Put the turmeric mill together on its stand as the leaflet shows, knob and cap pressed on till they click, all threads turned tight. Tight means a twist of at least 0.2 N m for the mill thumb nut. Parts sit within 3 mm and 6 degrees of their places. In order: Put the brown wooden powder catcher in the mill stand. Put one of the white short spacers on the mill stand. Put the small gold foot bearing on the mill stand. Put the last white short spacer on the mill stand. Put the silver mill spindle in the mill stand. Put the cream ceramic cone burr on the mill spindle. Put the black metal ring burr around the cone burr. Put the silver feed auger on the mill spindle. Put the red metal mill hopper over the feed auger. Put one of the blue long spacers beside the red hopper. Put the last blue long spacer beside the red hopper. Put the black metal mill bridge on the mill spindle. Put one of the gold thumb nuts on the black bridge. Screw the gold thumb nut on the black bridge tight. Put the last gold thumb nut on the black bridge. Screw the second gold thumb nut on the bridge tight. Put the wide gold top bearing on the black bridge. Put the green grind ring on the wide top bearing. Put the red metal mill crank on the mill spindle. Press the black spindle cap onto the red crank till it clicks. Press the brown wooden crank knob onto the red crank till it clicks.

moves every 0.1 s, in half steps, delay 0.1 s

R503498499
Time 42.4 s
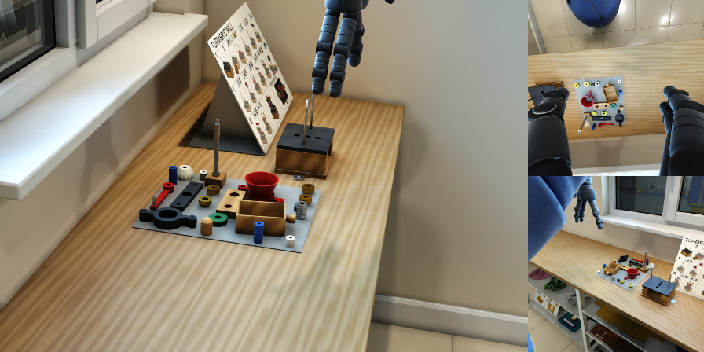C525 R540610607499600500466500406152t500408677i515590678m485590678e600500698

hold
R502498501 B500501500
R503498503 B501503500
R507498505 B501504500
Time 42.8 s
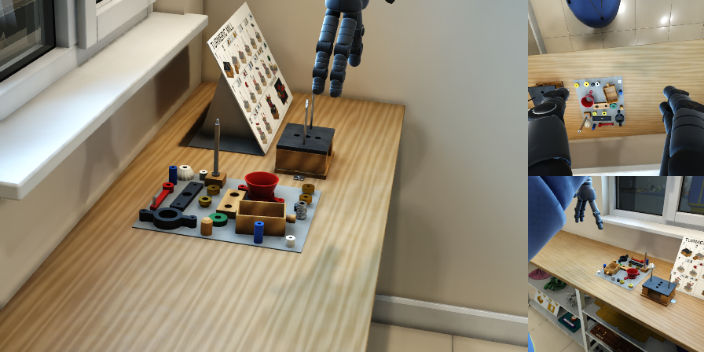C525 R540610608499600500466500406152t500408677i515590678m485590678e600500698

R506498506 B501505500
R510498508 B501507500
R511498510 B501508500
R511498512 B502509500
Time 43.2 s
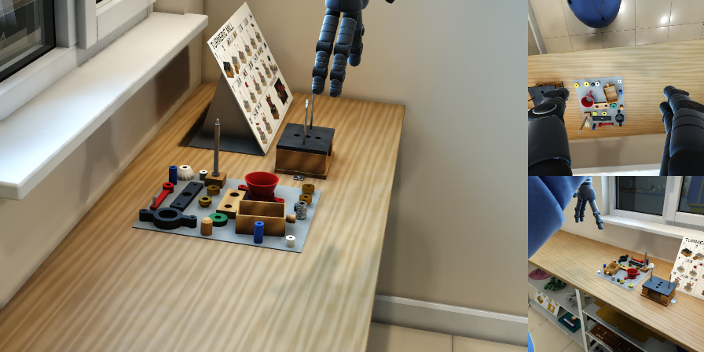C525 R540610608499600500466500406152t500408677i515590678m485590678e599500698

R512498515 B502510500
R511498517 B502511500
R515498518 B502512500
R514498520 B503513500
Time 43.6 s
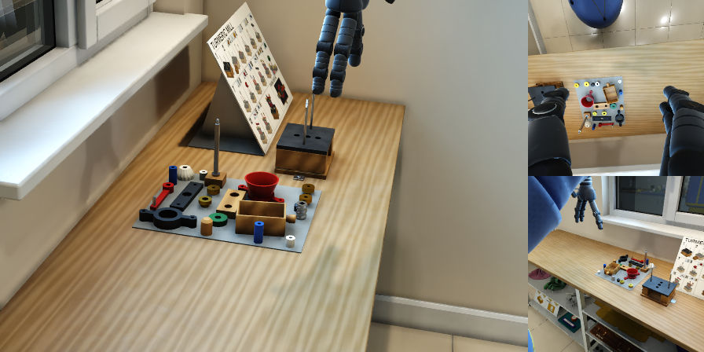C525 R540610608499600500466499406152t500408677i515590678m485590678e598499699

R516498520 B503514500
R516498522 B503515500
R517498523e509496522 B503515500
R517498523 B503515500
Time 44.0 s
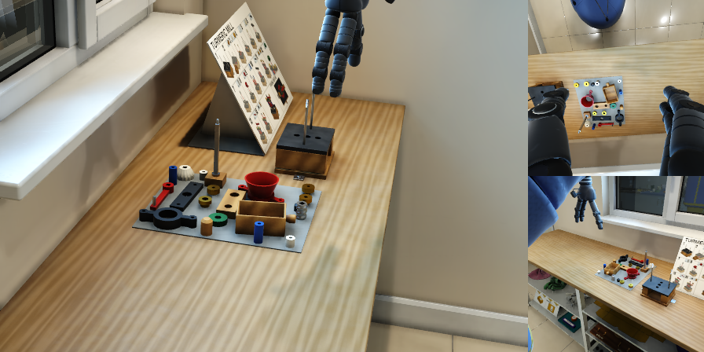C525 R540610608499600500466499406152t500408677i515590678m485590678e596499699

R519498526 B503516500
R519498526 B503517500
R517498525 B503517500
R519498524 B503517500
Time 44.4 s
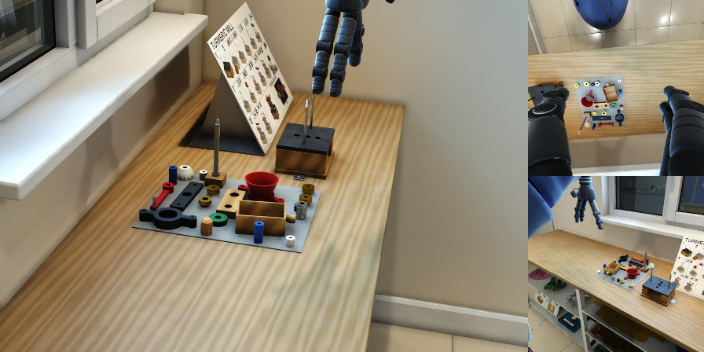C525 R540610608499600500466499406152t500408677i515590678m485590678e595498700

R519498526 B503517500
R518498527 B504516500
R519498526e512498525 B504516500
R517498525e513496524 B503516500
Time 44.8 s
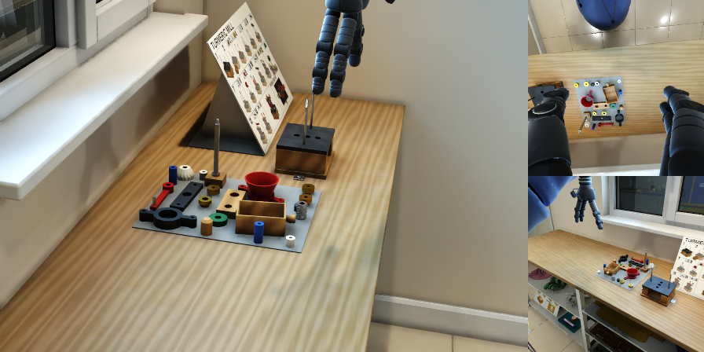C525 R540610608499600500466499406152t500408677i515590678m485590678e594498700

R517498523e511500523 B503516500
R517498523e510502525 B503515500
R516498522 B503514500
R516498520 B502514500
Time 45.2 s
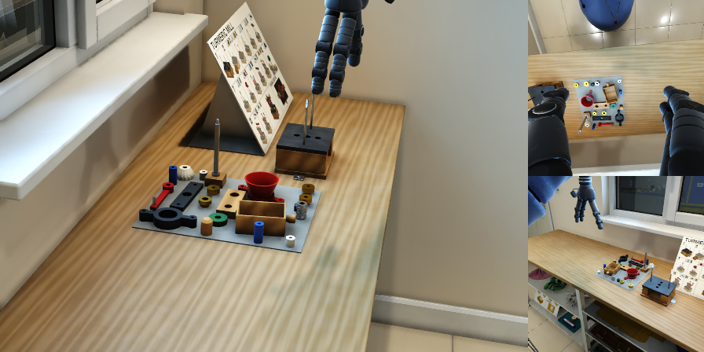C525 R540610608499600500466499406152t500408677i515590678m485590678e594497700

R514498520 B502513499
R514498515 B503512499
R512498515 B502511500
R510500514 B502510500
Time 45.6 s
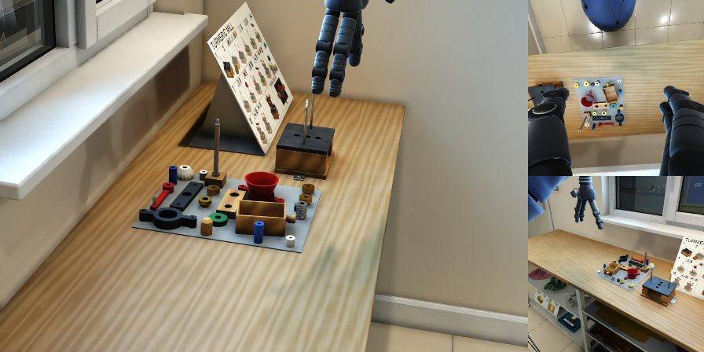C525 R540610607499600500466499406152t500408677i515590678m485590678e594498700

R513498513 B502509500
R511498510 B502508500
R507498509 B501507500
R506498506 B501505500
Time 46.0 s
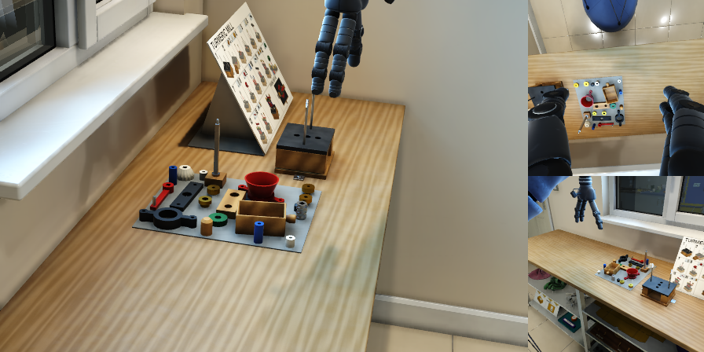C525 R540610607499600500466499406152t500408677i515590678m485590678e593498700

R505498504 B501504500
R504498501
R503498499
hold
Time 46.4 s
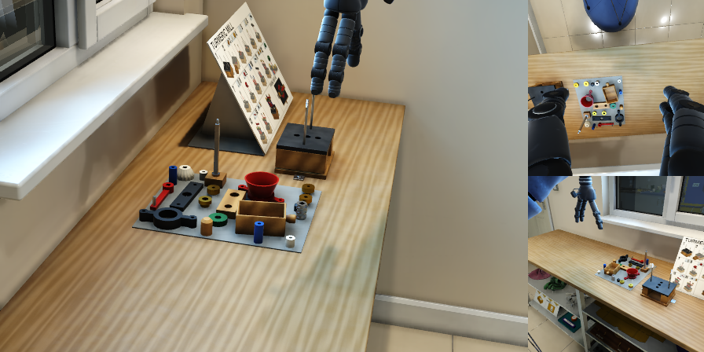C525 R540610607499600500466500406152t500408677i515590678m485590678e593498700

hold
hold
R495506502500498500500
R490514511500496500500
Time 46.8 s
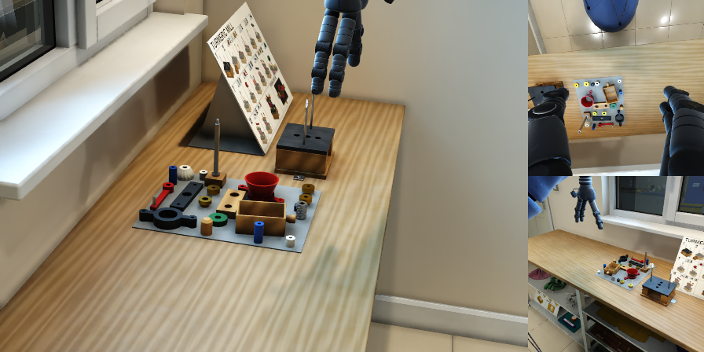C525 R539611608499600500467500406152t500408677i515590678m485590678e593498700

R478530526500492500500
R468542538500490500500
R460554548500488500500
R456560553502484501500e488534517
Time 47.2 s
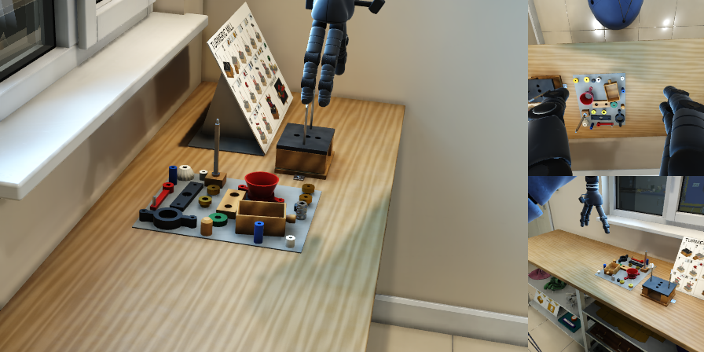C525 R533620616500600499473500404152t500408677i515590678m485590678e591504704

R454562554502484501500e488534515
R454560554502484501500e488536517
R454562554499484502500e487540519
R454560554501486503500
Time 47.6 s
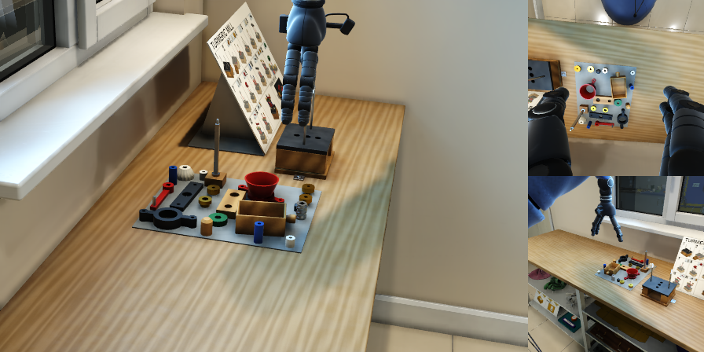C525 R522634628501600500486500401152t500408677i515590678m485590678e589511707

R461556552501486503500
R463548545501488503500
R475534529501492503500
R486520516501494503500
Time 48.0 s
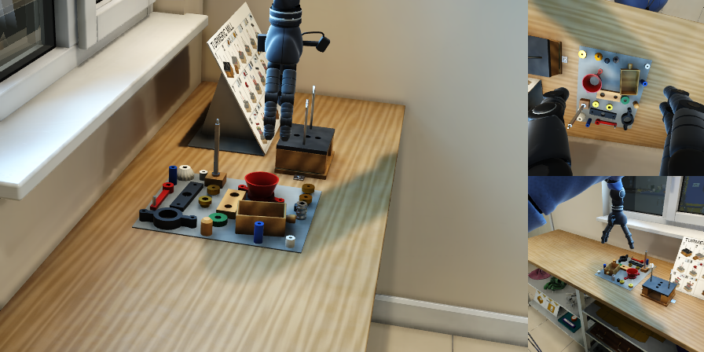C525 R514645638501600500494500400152t500408677i515590678m485590678e586518709

R494504506
hold
hold
R501498496
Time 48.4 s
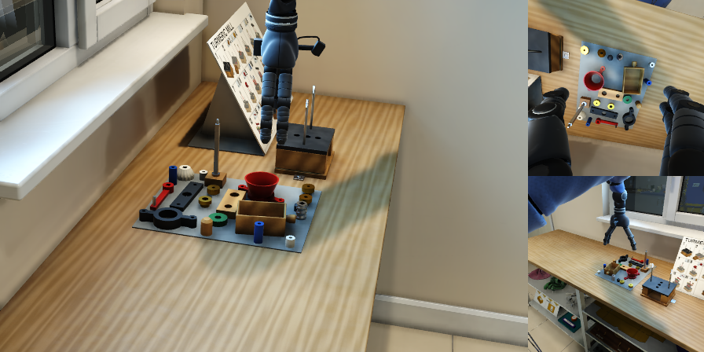C525 R513646639500600500496500400152t500408677i515590678m485590678e587519710

hold
hold
R501496496
R502496494
R502496494
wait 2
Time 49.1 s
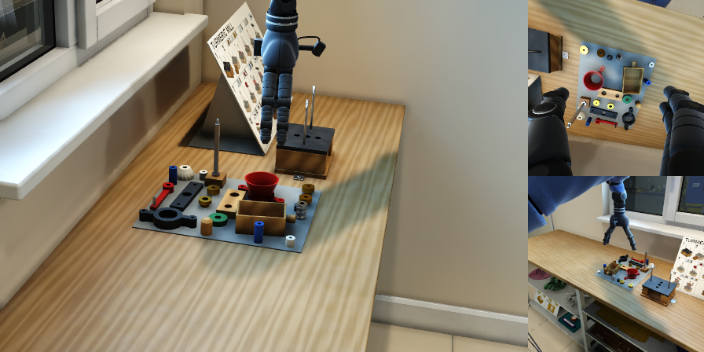C525 R513645639500600500496500400152t500408677i515590678m485590678e586519709

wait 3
R503508491499500502500t500508500i500492500m500492500
R506524483501500504500t500512500i500488500m500488500
R509548474499500508500t500511500i500489500m500489500e485528499
R511568463500498513500t500509499i500490499m500490499
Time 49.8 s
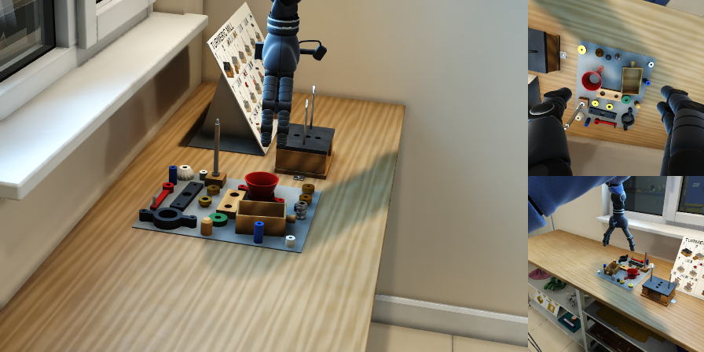C525 R514649637497600500496500400140t500418677i515580679m485580679e585522709

R513584456501498515500t500507500i500489500m500489500
R516592455501498515500t500506500i500489500m500489500e470560494
R514590458499498515500t500506500i500488500m500488500e473560493
R512580466499498515500t500507500i500489500m500489500e477556494
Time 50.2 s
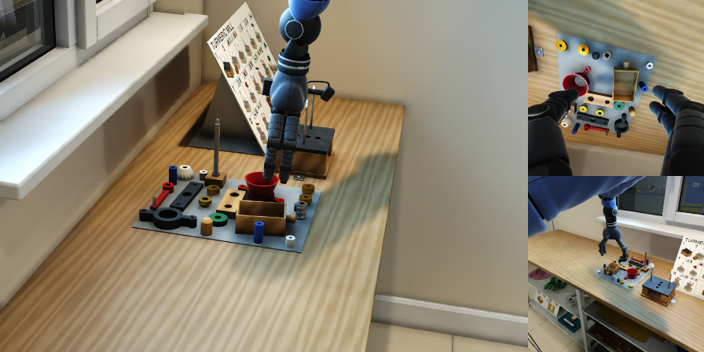C525 R516668628488599501497500400119t500426677i515568678m485568678e579533707

R507558479t500507500i500489500m500489500
R505536491t500508500i500489500m500489500
R503518497t500508500i500488500m500488500
Rt500509500i500490500m500490500
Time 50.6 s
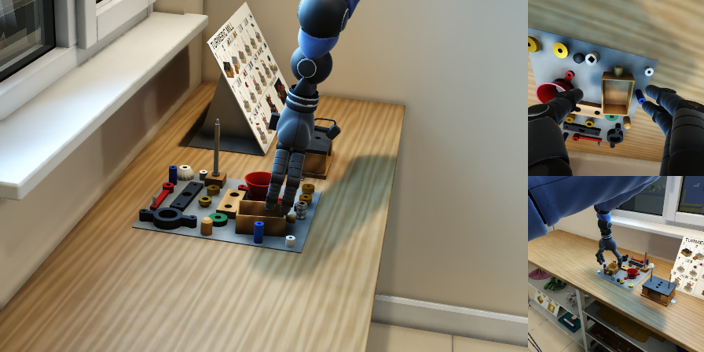C525 R517680625483599500497500400097t500435677i515555678m485555678e576539706

Rt500509500i500495500m500495500
Rt500509500i500497500m500497500
Rt500509500
Rt500500499i500497500m500497500
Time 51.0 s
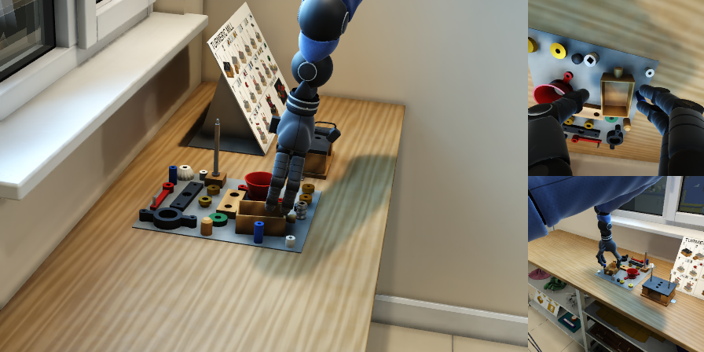C525 R517680625483598500497500400079t500446677i515548678m485548678e576539706

Rt500501500i500499500m500499500
Rt500503500i500498500m500498500
Rt500512499i500493499m500493499
Rt500501500i500500499m500500499
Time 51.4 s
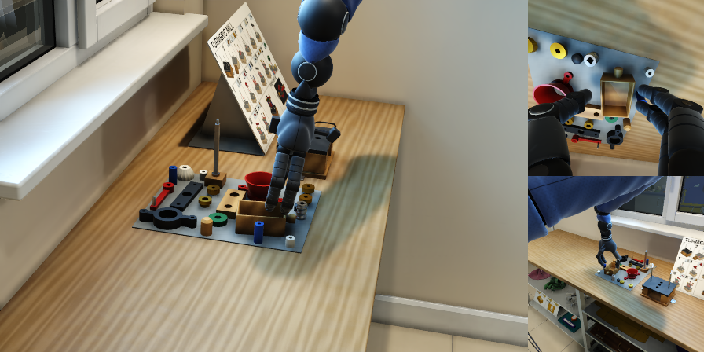C525 R517680625483598500497500400071t500451677i515545678m485545678e576539706

Rt500501500i500502500m500502500
hold
hold
R501508498
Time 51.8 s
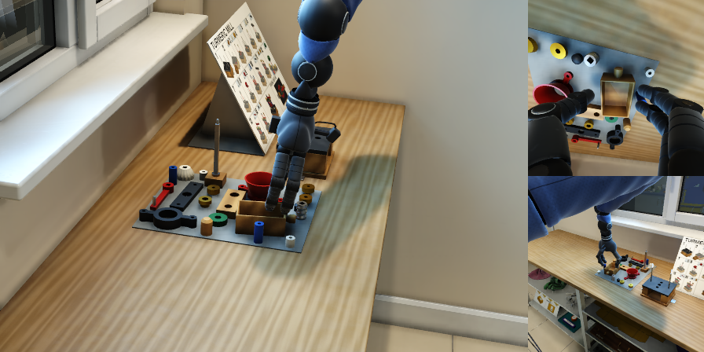C525 R517680625483598500497500400072t500452677i515546678m485546678e576539706

R499520497
R499532497
R499536497
R501532498501500503500e491524495
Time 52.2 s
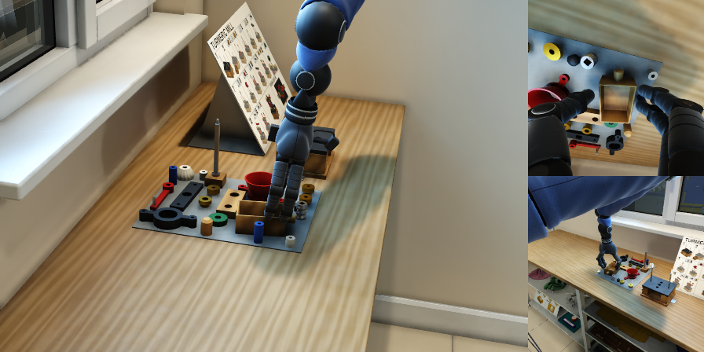C525 R516686625483599500497500400072t500452677i515546678m485546678e574545706

R501524496e493516495
R503512497
hold
R501498498
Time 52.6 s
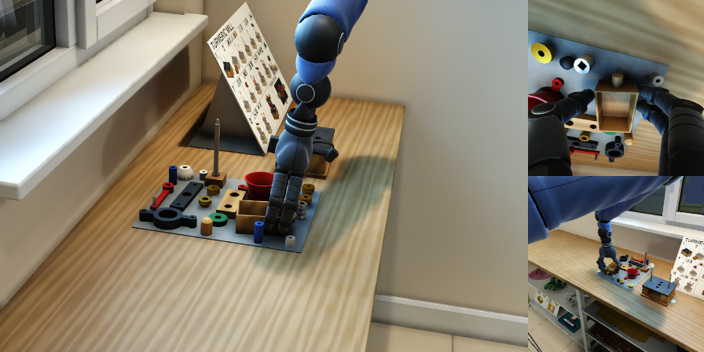C525 R517690625482598500497500400072t500452677i515546678m485546678e573546705

Rt500504500i500496500m500496500
Rt500505500i500495500m500495500
Rt500505500i500495500m500495500
Rt500501500i500495500m500499500
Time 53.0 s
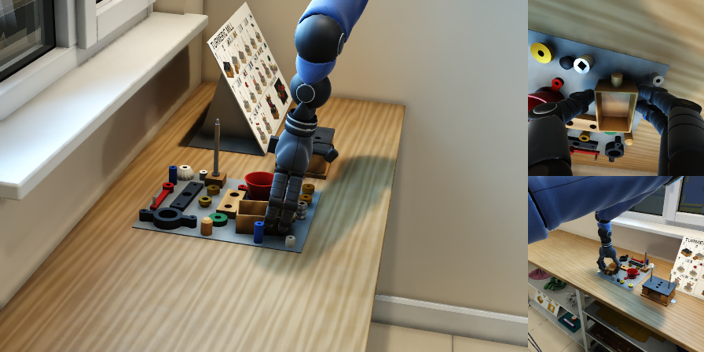C525 R516690625482598500497500400066t500455677i515542678m485543678e573546705

Rt500504499i500497499m500497499
Rt500512498i500492499m500491499
Rt500520496i500487498m500486498
Rt500521495i500485497m500485497
Rt500521495i500484497m500483497
Ri500483497
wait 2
R501486498
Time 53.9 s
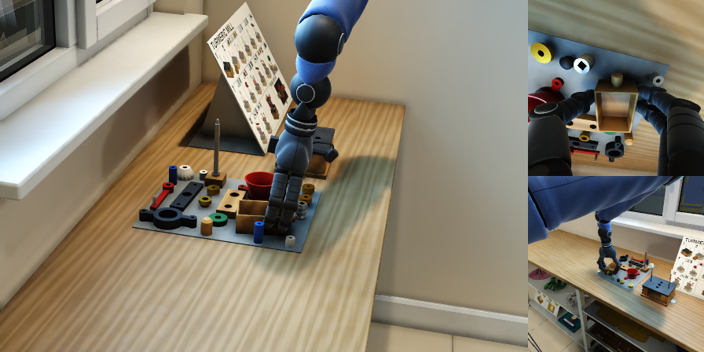C525 R516690625482598500497500400062t500457676i515542678m485542678e573546705

R504470501
R514454513
R527444531500502500500
R543446553500504500500e548460557
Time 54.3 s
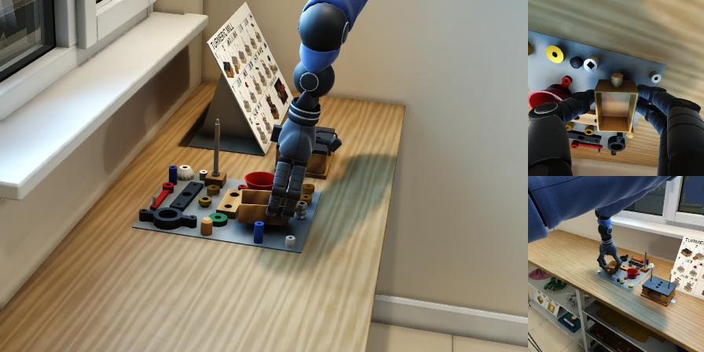C525 R519682628482598501497500400062t500457676i515542678m485542678e578541710

R557454568501504498500e557462566
R561460574501504498500e564470573
R563460575501506498500e569474575
R563462575501506498500e574476574
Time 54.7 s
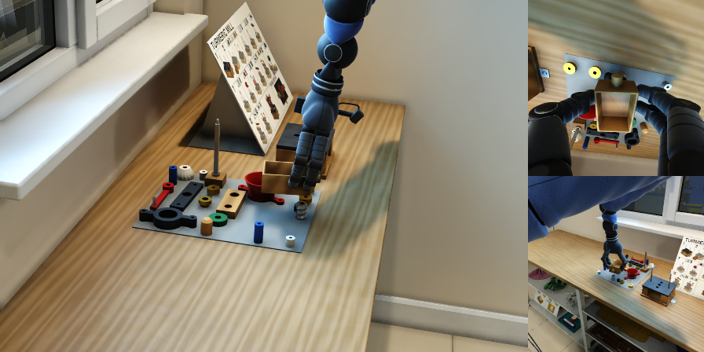C525 R532673644482598501493500400062t500457676i515542678m485542678e591533725

R565466575501504498500e578480574
R564470577501504498500e581484570
R564476577501506498500e584490569
R564482577501506498500e587496568
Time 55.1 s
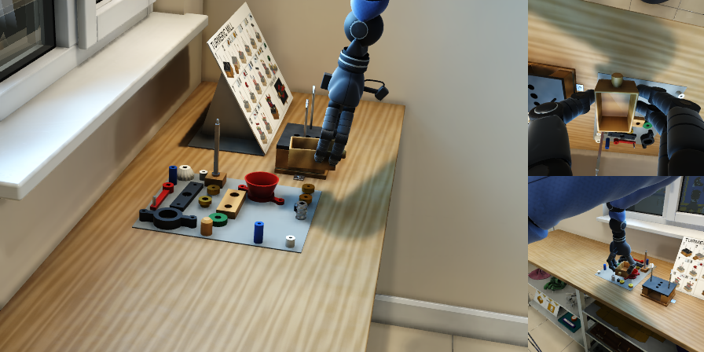C525 R545667661482598501490499401062t500457676i515542678m485542678e609529740

R566488580501506498500e591500567
R566494580500506500500e594508564
R566498580502506501500
R566502578503506499500
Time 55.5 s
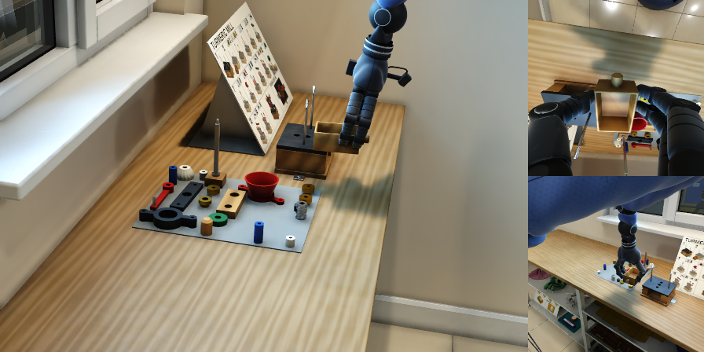C525 R559666679481598502486499401062t500457676i515542678m485542678e630529754

R566508578501504498500e601526556
R561522574501504498500e596532552
R556538566501506498500
R541560546e556576540
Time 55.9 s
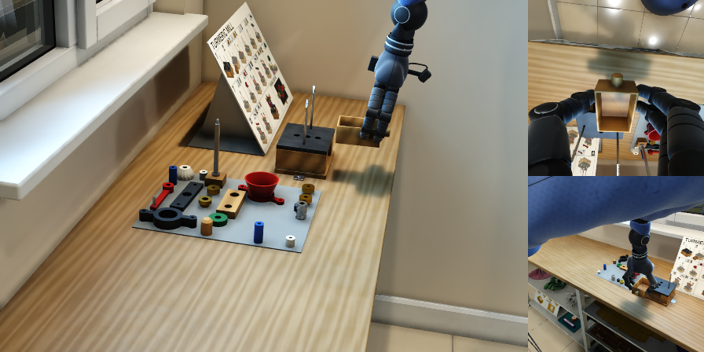C525 R573671695483598502482499402062t500457676i515542678m485542678e650536766

R525570526502502501500e536600536
R511556510e517590523
R504534501e512566515
R501512498e511538510
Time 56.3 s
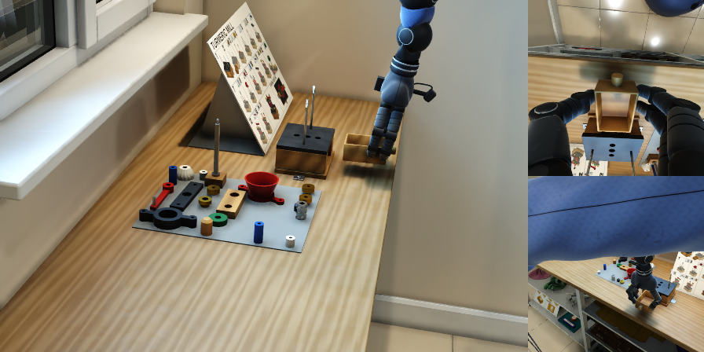C525 R576683700483598503481500402062t500457676i515542678m485542678e654553771

R501502496
hold
hold
hold
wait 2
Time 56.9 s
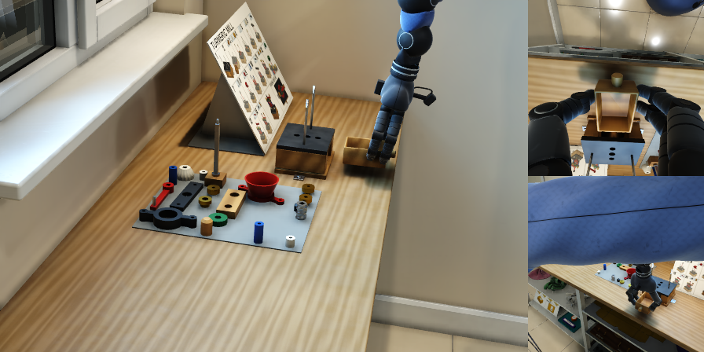C525 R576684700482598503481500402062t500457676i515542678m485542678e655555771

R490502499
R478510501500502500500
R472514501
R470512502499502502500
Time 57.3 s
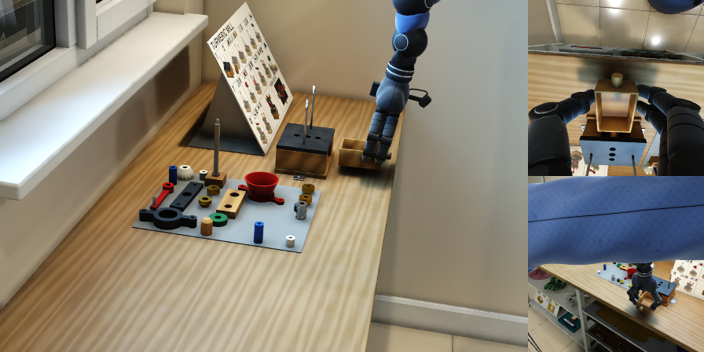C525 R572686700483598503480500402062t500457676i515542678m485542678e651556770

R472504503
R475500504
R478498503e486498493
R480498502
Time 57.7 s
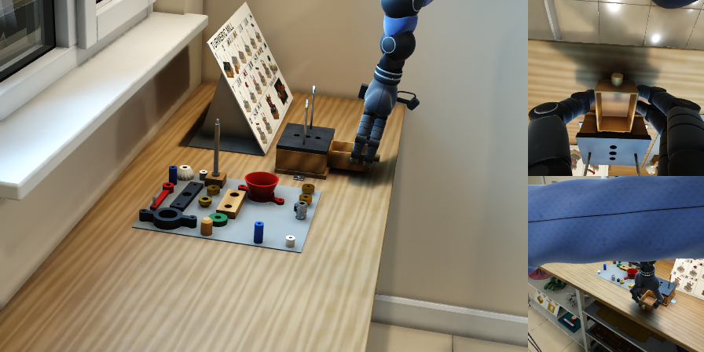C525 R566688701482598503480499402062t500457676i515542678m485542678e648556769

R487496500
hold
hold
hold
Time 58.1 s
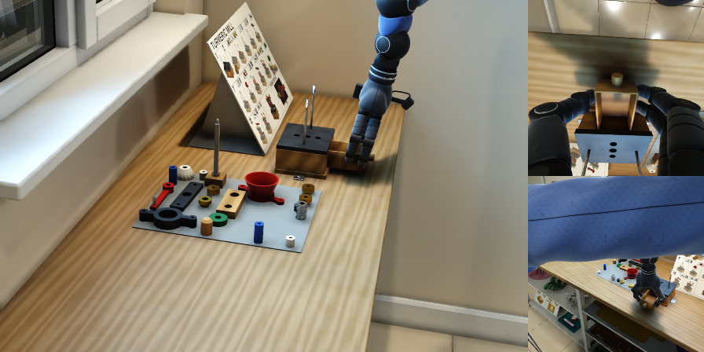C525 R564687701482598503480499402062t500457676i515542678m485542678e647556769

R492498499
R480498502
R467498503
R459498507
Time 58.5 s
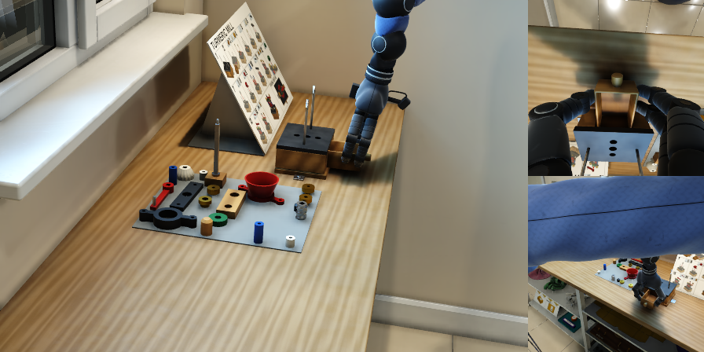C525 R560688702482598503480499402062t500457676i515542678m485542678e645556768

R463498504
R473498504
R487496500
R498496499
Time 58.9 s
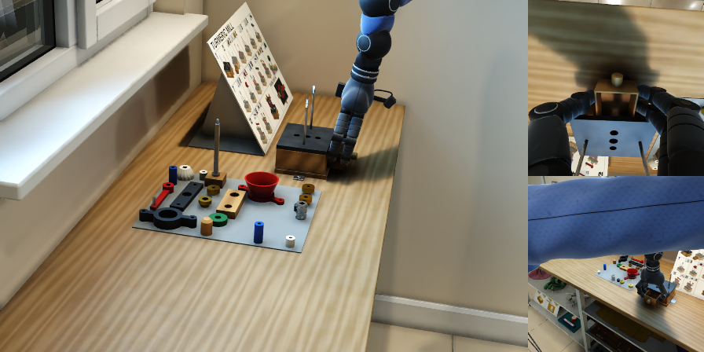C525 R554688703482598503480499402062t500457676i515542678m485542678e641557767

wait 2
Rt500515497i500487498m500487498
Rt500505499i500496499m500496499
Rt500499500i500501500m500501500
Rt500498500i500502500m500502500
Rt500497500i500503500m500503500
Rt500497500i500504500m500505500
Rt500494500i500505500m500507500
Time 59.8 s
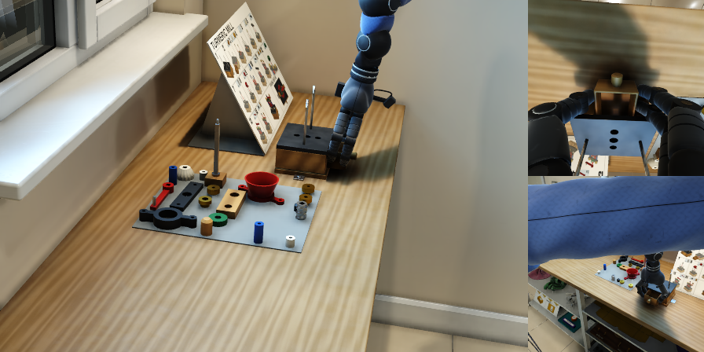C525 R554688703482598503480499402068t500454676i515544678m485544678e641557767

Rt500496500m500507500
hold
Rm500504500
hold
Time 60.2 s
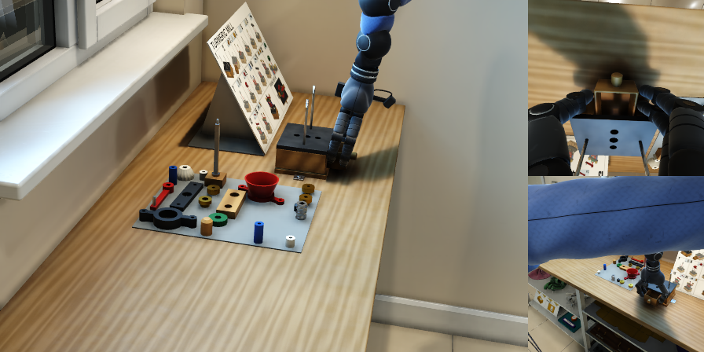C525 R554688703482598503480499402077t500450676i515549678m485551678e641557767

hold
R513498494m500501500e506496502
R529498491
R552498490m500498500
R572502493
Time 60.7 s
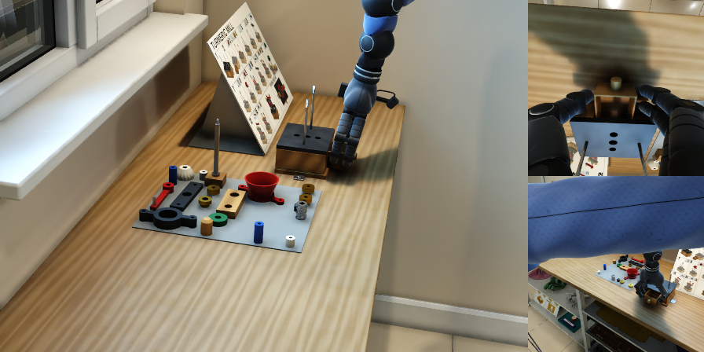C525 R558688702482598503480499402078t500450676i515549678m485552678e645556768

R576508512m500497500
R567514534e585544529
R539514547e574544524
R505510546
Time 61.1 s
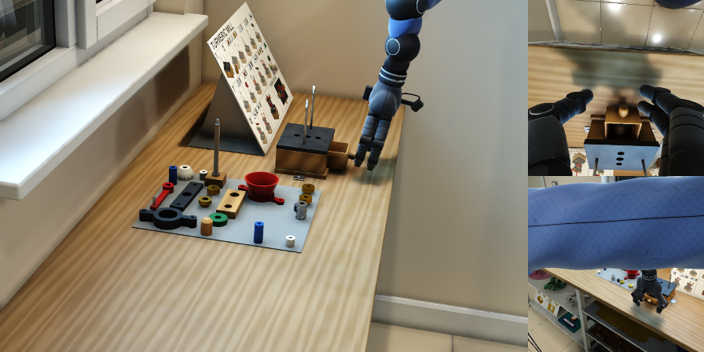C525 R573691707482598503480499402077t500450676i515549678m485549678e660563774

R472502531
R452498515
R453496507
R463496504
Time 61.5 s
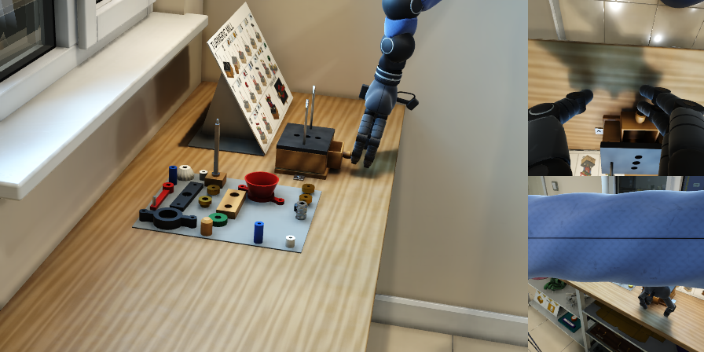C525 R566692713482598503480499402077t500450676i515549678m485549678e657564773

R475496504
R482498502
hold
hold
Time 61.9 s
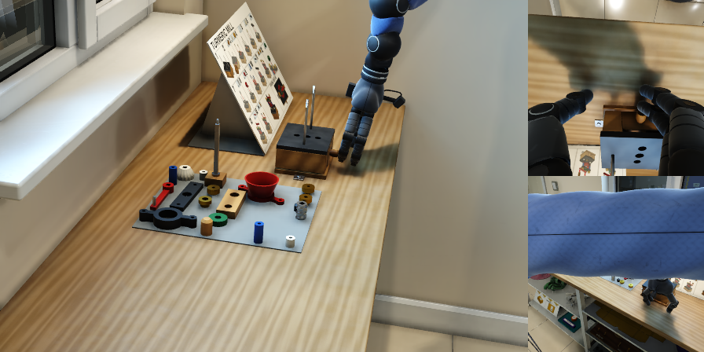C525 R561692715482598503480499402077t500450676i515549678m485549678e655564772

R501496498
hold
hold
hold
hold
R501496498
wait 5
R510490497
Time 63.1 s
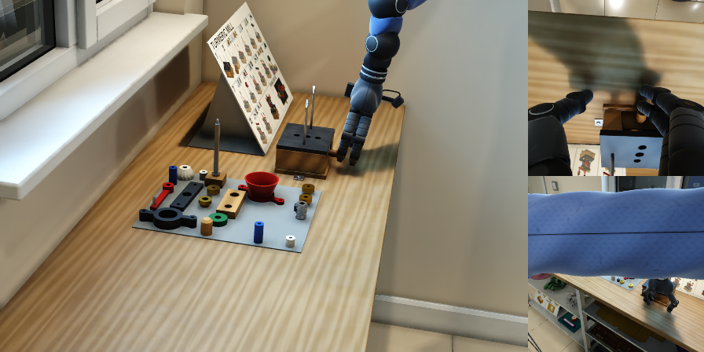C525 R561691715482598503480499402077t500450676i515549678m485549678e655564772

R515480493t500504500i500496500m500496500
R512460479501498498500t500512500i500488500m500488500e501480498
R500444462499496497500i500488500m500488500e486470493
R490450431497494497500t500512500i500488500m500488500e464474488
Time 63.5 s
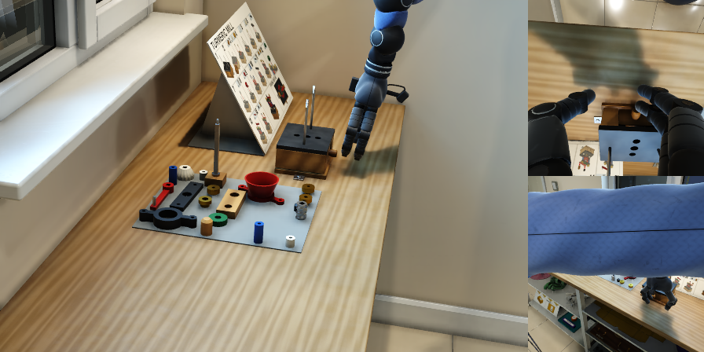C525 R563684711482598502481499402059t500459676i515540678m485540678e655559772

R487468402493490495500t500511500i500488500m500488500e441484480
R485480389494488494500t500504499i500497499m500497499e426488475
R485480391494488494500t500502500i500498500m500498500e422488469
R480478394493488495500t500502500i500498500m500498500e423486465
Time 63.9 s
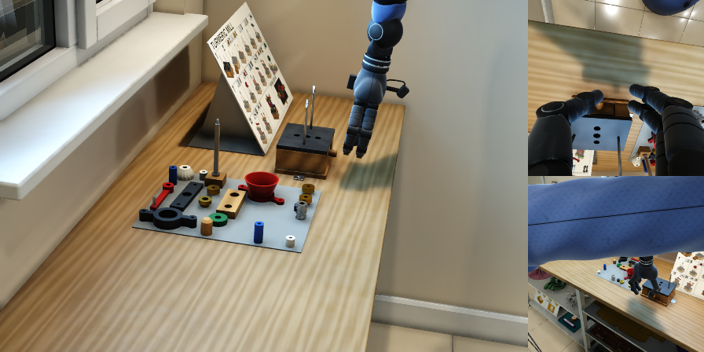C525 R560679689486599497489495401043t500466676i515532678m485533678e639556766

R473478395491488495500t500510498i500492499m500492499e424490463
R456482400491486495500t500501500i500499500m500499500e418498457
R441486408491486495500t500507499i500494499m500494499e417498452
R426490421491488495500t500497502i500501501m500501501e418502448
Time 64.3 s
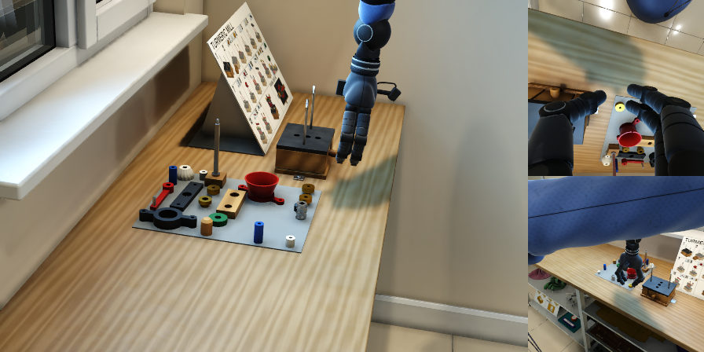C525 R551676668490599490498490401035t500471675i515528677m485528677e620553756

R415490433493488495500t500504500i500497500m500497500e420504445
R406492442493488495500t500497501i500502501m500502501e425506447
R402496453493488495500e429508444
R397498462493490495500e431510442
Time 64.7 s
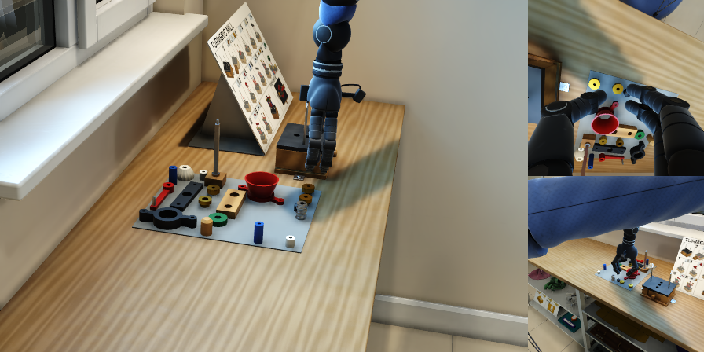C525 R531675655496599485507485401034t500471676i515528678m485528678e603553743

R393498465495490496500e430512438
R393500467495490496500e432510434
R397500468496492499500e435510431
R404506471496492499500e438514430
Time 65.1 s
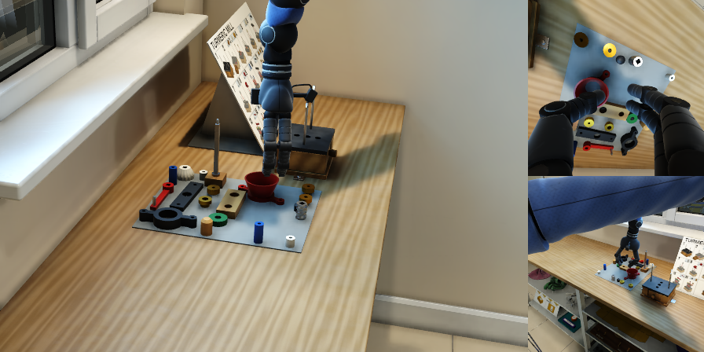C525 R508675648502598481513481403036t500470676i515528678m485529678e588554728

R417512476496492499500
R448518484
R481524493
R498516499501500503500
